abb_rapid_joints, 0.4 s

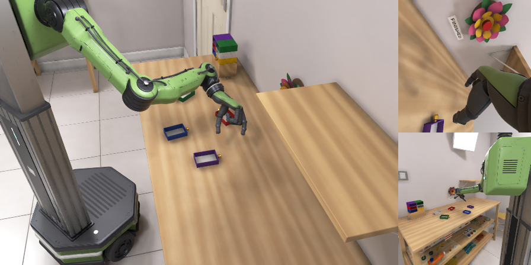R joints -7 59 88 -98 55, 296 -656 103, -56 -37 -74, 37 -91 17, 50, tips 15 3 125, 15 91 125, 6 43 74, -10 40 66. Torso joints 710. Base. Camera -494 -1170 895, 58 49 -65, 64 -77 -1
MoveAbsJ [-6.9,58.6,88.3,-97.8,55.2], vmax, fine, tool0;
g_MoveTo 49.6;
Set_thumb [14.5,2.5,124.7];
Set_index [15.2,90.7,125.4];
Set_middle [6.1,43.5,74.2];
Set_ring [-10.1,40.2,65.6];
Set_torso [710.2];
Set_base [0.0,0.0,0.0];

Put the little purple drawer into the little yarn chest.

MoveAbsJ [8.8,53.0,68.4,-105.7,58.4], vmax, fine, tool0;
g_MoveTo 49.3;
Set_thumb [14.5,2.4,124.6];
Set_index [14.8,90.1,125.4];
Set_middle [6.1,43.6,73.8];
Set_ring [-10.1,40.4,65.0];
Set_base [0.1,0.0,0.0];
